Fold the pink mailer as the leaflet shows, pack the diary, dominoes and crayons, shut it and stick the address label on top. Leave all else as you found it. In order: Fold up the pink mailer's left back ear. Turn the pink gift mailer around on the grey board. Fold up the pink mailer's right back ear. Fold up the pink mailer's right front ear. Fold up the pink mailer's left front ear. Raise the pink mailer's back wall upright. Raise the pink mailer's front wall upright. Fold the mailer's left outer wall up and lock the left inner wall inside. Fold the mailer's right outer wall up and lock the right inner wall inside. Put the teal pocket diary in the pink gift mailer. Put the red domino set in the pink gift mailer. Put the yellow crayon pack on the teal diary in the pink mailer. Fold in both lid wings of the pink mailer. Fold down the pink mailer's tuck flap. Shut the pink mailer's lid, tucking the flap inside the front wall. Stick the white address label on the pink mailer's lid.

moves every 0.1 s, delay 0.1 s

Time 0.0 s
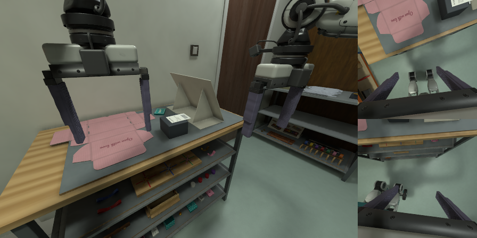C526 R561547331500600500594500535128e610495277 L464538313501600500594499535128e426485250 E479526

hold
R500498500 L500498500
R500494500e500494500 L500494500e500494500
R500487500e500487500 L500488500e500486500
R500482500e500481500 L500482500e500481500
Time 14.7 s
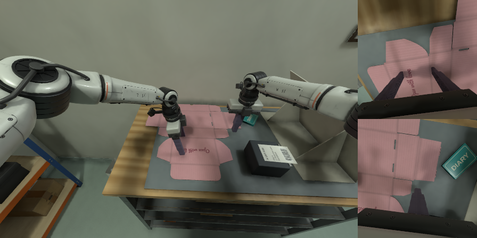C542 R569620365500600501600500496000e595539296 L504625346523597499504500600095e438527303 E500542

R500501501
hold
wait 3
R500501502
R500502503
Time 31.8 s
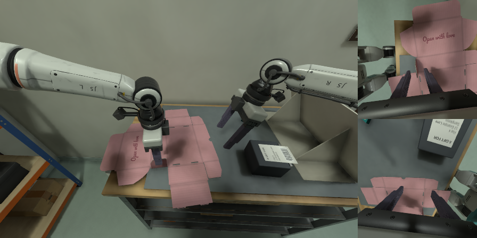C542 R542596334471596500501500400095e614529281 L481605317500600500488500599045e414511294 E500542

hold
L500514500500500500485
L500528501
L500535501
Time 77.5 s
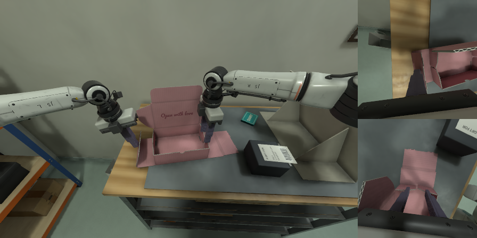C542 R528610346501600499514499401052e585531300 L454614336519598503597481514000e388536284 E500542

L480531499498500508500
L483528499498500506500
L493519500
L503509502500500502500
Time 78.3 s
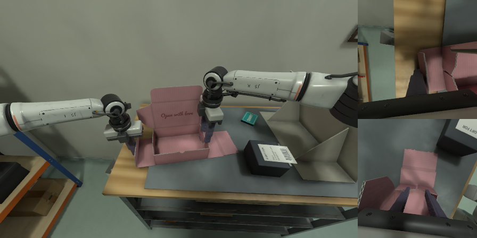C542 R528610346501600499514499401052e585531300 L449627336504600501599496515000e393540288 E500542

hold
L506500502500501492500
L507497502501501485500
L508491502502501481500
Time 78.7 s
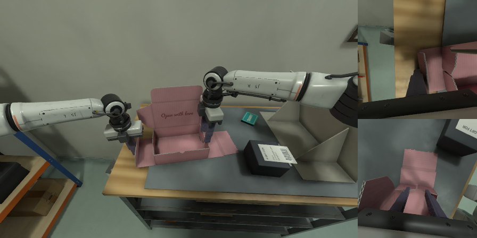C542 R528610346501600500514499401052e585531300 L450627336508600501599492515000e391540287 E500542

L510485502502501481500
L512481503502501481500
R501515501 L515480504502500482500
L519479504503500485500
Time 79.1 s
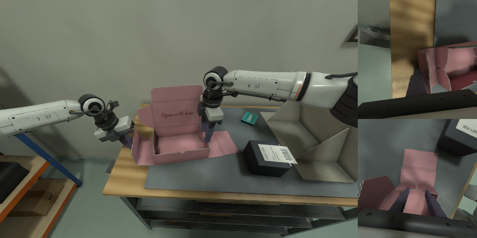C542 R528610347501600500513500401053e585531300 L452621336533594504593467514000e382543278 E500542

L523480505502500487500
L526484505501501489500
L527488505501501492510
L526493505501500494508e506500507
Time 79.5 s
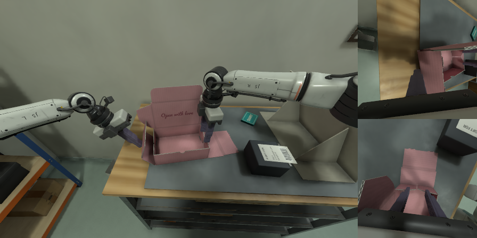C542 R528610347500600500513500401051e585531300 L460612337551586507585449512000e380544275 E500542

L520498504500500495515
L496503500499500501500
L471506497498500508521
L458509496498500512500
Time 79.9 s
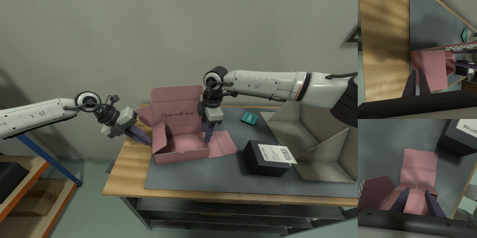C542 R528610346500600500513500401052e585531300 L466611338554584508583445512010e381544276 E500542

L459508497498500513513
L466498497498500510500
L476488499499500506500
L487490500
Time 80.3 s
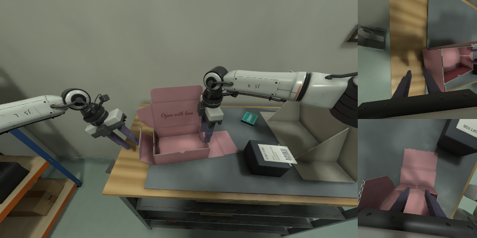C542 R528610346500600500513500401051e585531300 L449612335540592506591460513040e378541273 E500542

hold
L500501502499500501500
L501502502
hold
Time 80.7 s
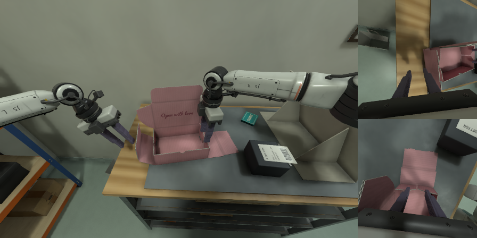C542 R528610346500600500513500401051e585531300 L446609335537593505592462513040e377539272 E500542

hold
L509498503501500494507
L519495504501499488515
L524502505502499486500e499507498
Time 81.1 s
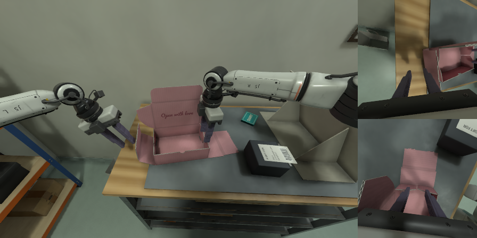C542 R528610346500600500513500401051e585531300 L447609335540591506590459513040e377540271 E500542

L525512506502500487500
L523518505501500488500
L520517505501500490500
L519512504
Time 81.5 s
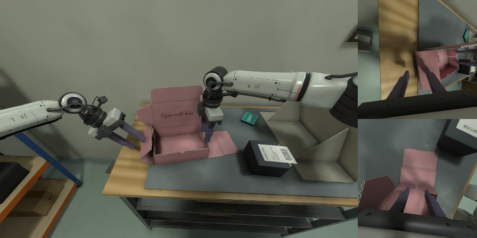C542 R528610347500600500513500401051e585531300 L458612337557582509581442512055e377545271 E500542

L520506504500500499500
L520500503
L518495503499500501507
L519492504
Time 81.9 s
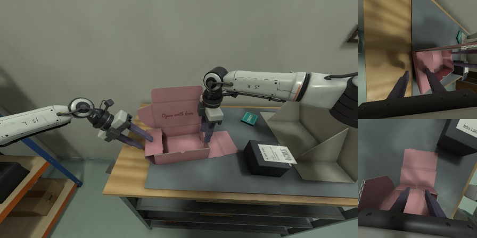C542 R528610347500600500513500401051e585531300 L465612338562578510577438512055e379547274 E500542

L521493504
L523496505499501503500
L522499505499500506496e517490519
L515503504498500512500
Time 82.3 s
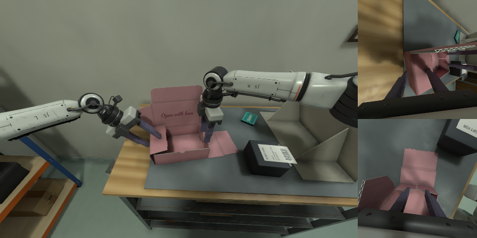C542 R528610347500600500514500401051e585531300 L474609339560579509578439512062e384546279 E500542

L506507502497500519490
L502510502496500523500
L502511502496500524489
L500513502497500523500
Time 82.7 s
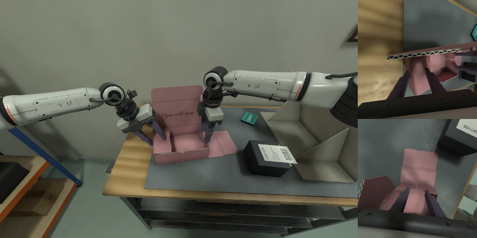C542 R528610347501600500514500401052e585531300 L477611340538592505591462514054e395538289 E500542

L500515502499500521492
L499520500507499519500
L501522498516499516496
L500521497524499510500
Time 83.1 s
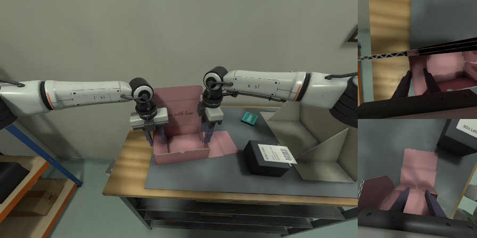C542 R528610347500600500514500401052e585531300 L476615340505600507599494515041e410532298 E500542

L500518498528500505490
L499514498527501503491
L501510498525501503490e510506504
L499505498516500501486e505504502
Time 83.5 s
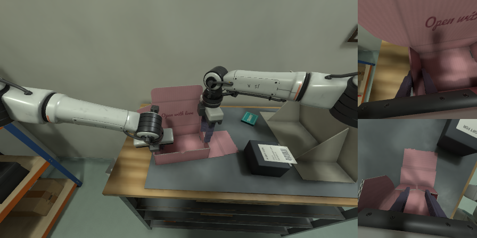C542 R528610347501600500514500401052e585531300 L475621339492589545599501515030e413531298 E500542

Re501504500 L496501497505500500478
L494498497
L497497497
L499499497
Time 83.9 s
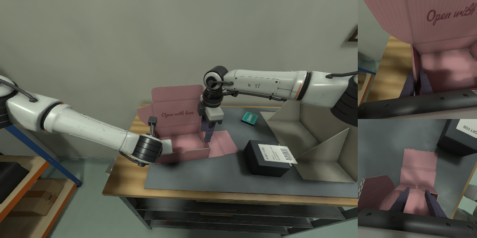C542 R528610346501600500514500401052e585530299 L473621337491581557599500516015e414531299 E500542

L500500498
L500500498
L500501499499501500496
hold
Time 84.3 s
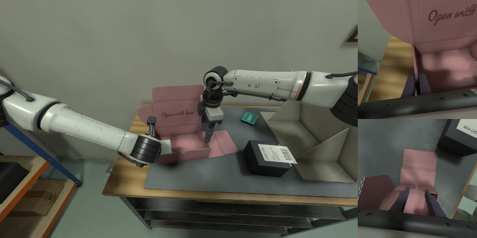C542 R528610347500600500514500401052e585530300 L473620337491581557599500515012e413530298 E500542

hold
hold
L501501499499500499504
hold
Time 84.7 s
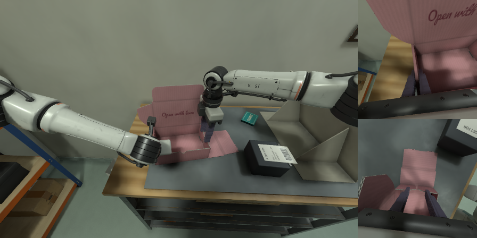C542 R528610347500600500514500401052e585530300 L473620337491581557599500515011e413530298 E500542

hold
R501505500 L501501499499501500490
R500494500
R498483497
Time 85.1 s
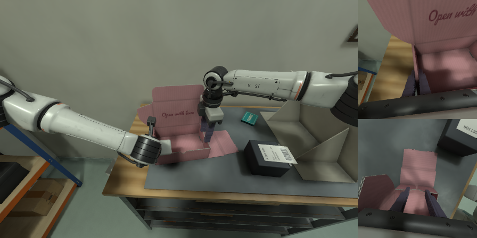C542 R528609346500600499514499401052e585530299 L473620336490581557599501516010e413530298 E500542

R492475494502498502460 L500499500
R476482493508484505460
R460493494514470509460
R451498493517464511500 L500502501
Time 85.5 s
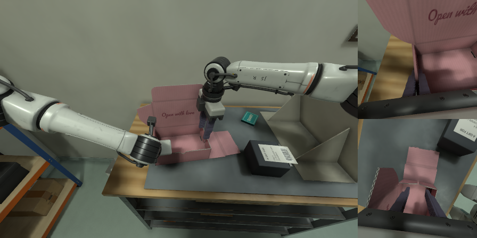C542 R523602344497600504523505403052e586526298 L473620336491582557599501515009e413530298 E500542

R449498493517462512466 L500503502500500499510
R449499496517462512500 L500503501500500499504
R449502500517462513500e501516501 L499502501500500500500
R450504507517462513500
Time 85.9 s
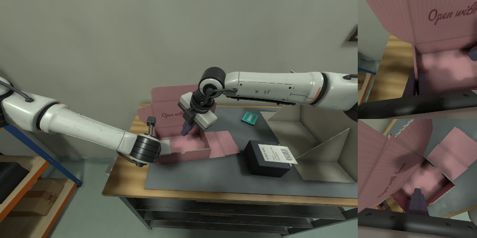C542 R502601342473594521567535435000e589530297 L473621336492582557599500515009e412530298 E500542

R452507512517463512500
R453508513516464512500
R456508512515466511500
R470509509511478508500 L500500500499500504500
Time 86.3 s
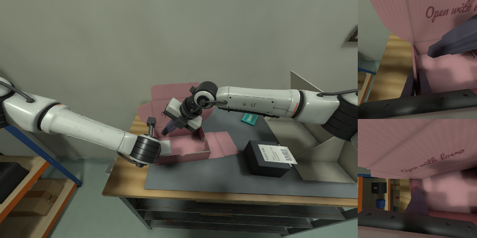C542 R480603345444581519581558490000e585541299 L473622337492582557599500515014e413531298 E500542

R485511503 L499501500499500508500
R495511500501499501500 L499501500499500507500
R500512500
R501515500
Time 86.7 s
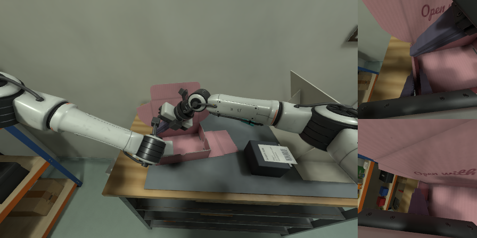C542 R471606347435574515576564512000e580549300 L472622337486582556599507515015e416530299 E500542

R501520501
R501523501
R502526501
hold
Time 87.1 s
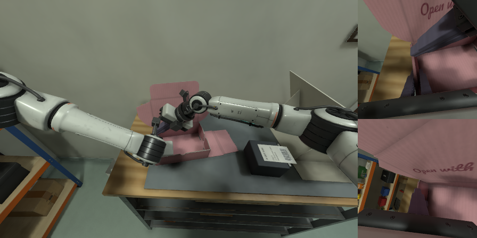C542 R471607348433573515574566513000e580550300 L472622337485582556599508515014e416531300 E500542

R501526500
R501526500
hold
hold
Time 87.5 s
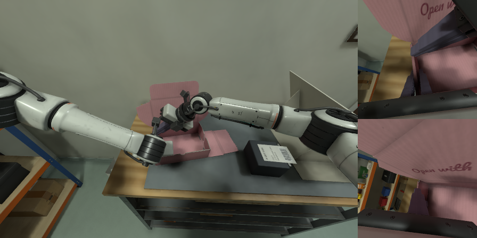C542 R471607348432572515573567513000e581551300 L472622337485582556599508515014e416531300 E500542

hold
hold
hold
R501529500
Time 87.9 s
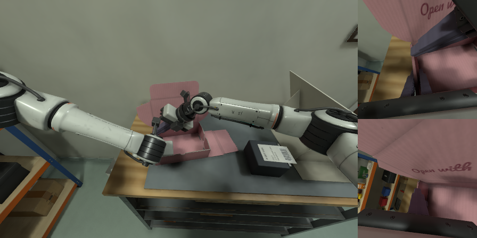C542 R471607348432572515573567513000e581551300 L472622337485582556599508515014e416530300 E500542

R501532500
R502533500
hold
hold
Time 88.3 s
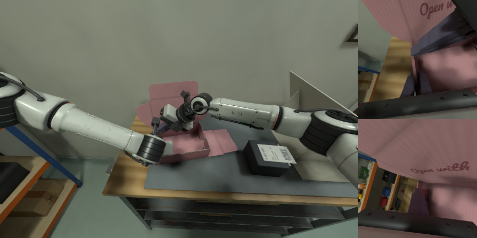C542 R471607348431571516573567513000e581552300 L471622337485582556599508515015e416531300 E500542

hold
hold
hold
R499513498 L501500501500500501494
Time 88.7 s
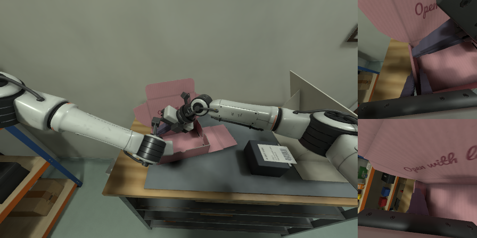C542 R472609348432572516573567512000e581552299 L472622337485582556599508515015e416530300 E500542

R498503497
R497486501
hold
hold
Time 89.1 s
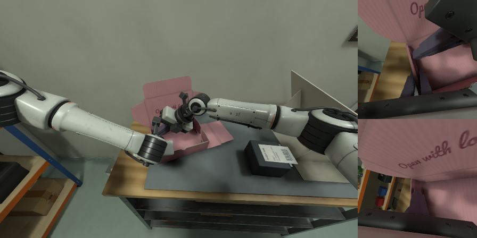C542 R472610347436575515577563512000e580550299 L472621337484581556598509516014e417530299 E500542

hold
L503502500499501500496
hold
hold
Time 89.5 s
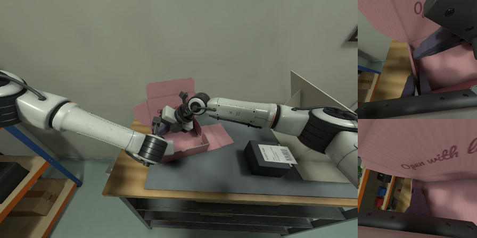C542 R472610347436576515577563512000e580550299 L472621337483581556598509516013e418530299 E500542

hold
L500500500500500500500
hold
hold
hold
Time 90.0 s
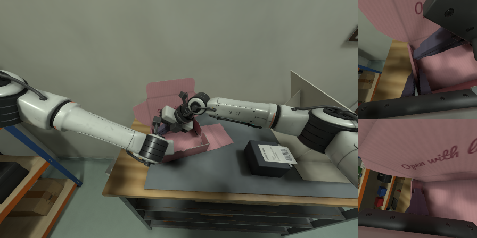C542 R472610347436575515577563512000e580550299 L471621337482581556598510517012e418530299 E500542

L502501500500501500490
hold
hold
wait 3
R498507499
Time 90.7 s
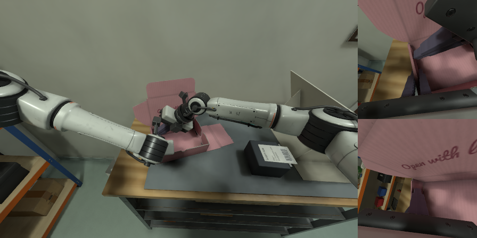C542 R472610347436575515577563512000e580550299 L471621337482581556598509518012e418530299 E500542

R499514499
R499514499
hold
hold
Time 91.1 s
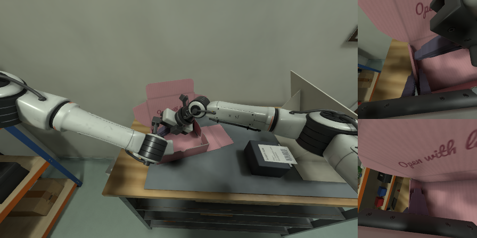C542 R472613347435575515576564512000e580552299 L471622337483582555598509517012e417530299 E500542

hold
R499495499 L502498501501502501510
R499488499 L502498501501501501505
R498487498
L501501500500501501500
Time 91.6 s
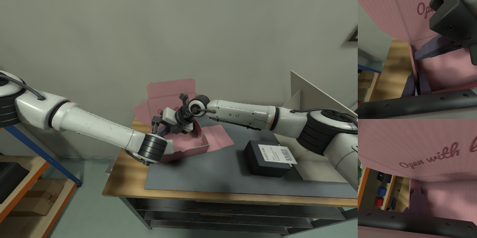C542 R472611347436575515577563512000e580551299 L472621337483581556598509517021e417530299 E500542

hold
hold
hold
hold
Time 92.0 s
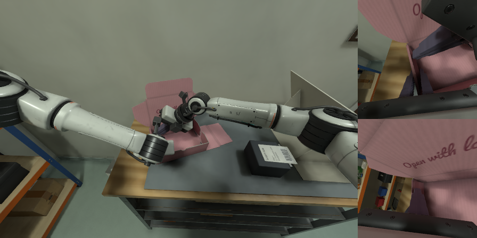C542 R472610347436575515577563511000e580550299 L472621337483581556598510517018e418530299 E500542

hold
R499500500 L501500500500501500491
hold
hold
hold
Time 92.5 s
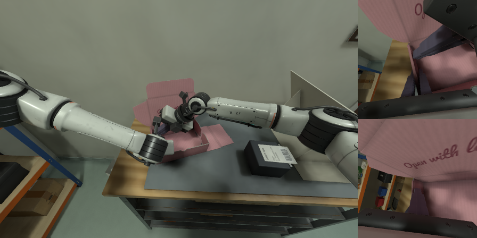C542 R472610347436575515577563511000e580550299 L471621337483581556598510517013e418530299 E500542

hold
L502500500500501500506
hold
hold
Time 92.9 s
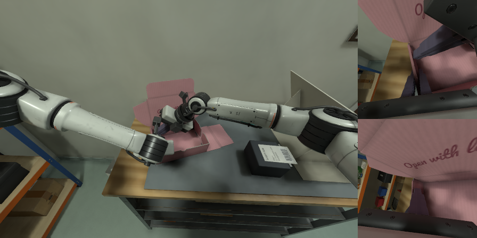C542 R472610347436575515577563511000e580550299 L471621337482581556598510517012e418530299 E500542

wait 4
L500500500500500500500
hold
hold
hold
L501500500500501500510
hold
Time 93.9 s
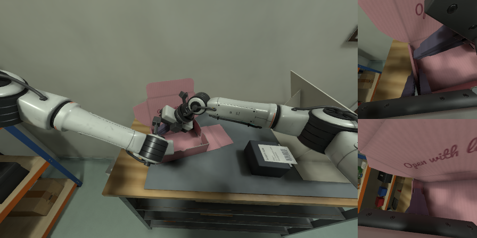C542 R472610347436575515577563511000e580550299 L471621337482581556598510517012e418530299 E500542

hold
hold
L500500500500500500490
hold
hold
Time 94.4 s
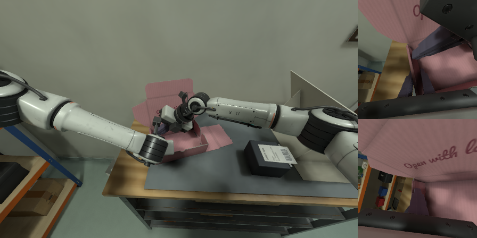C542 R472610347435575515576564511000e580550299 L472621337483581556598509517023e418530299 E500542

hold
hold
hold
R500511500
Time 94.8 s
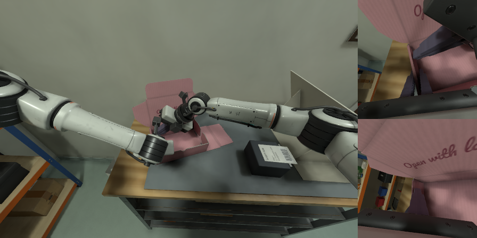C542 R472610347436575515577563511000e580550299 L471621337482581556598510517015e418530299 E500542

R500521500
R501518499
R500508499
hold
